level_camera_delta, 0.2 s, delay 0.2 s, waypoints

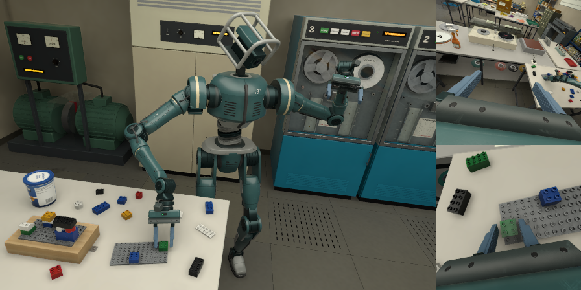R -139 793 769, 7 79 -61, -99 -1 -12, 44. L 537 305 1127, -26 43 -86, -96 -3 28, 110. Base. Camera 818, 3 44 90, 100 -7 0

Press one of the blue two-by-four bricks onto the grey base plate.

R502498500501500500508 L500501500 B500500500
